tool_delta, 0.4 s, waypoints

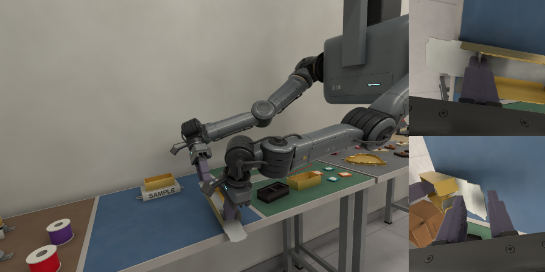R -27 294 699, 17 82 -55, -30 57 76, 30. L 36 339 540, -17 94 30, -35 -34 87, 0. Base. Camera 377, -2 19 98, 100 10 0

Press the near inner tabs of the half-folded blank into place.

R501471492500500500500 L500500500 B500500500
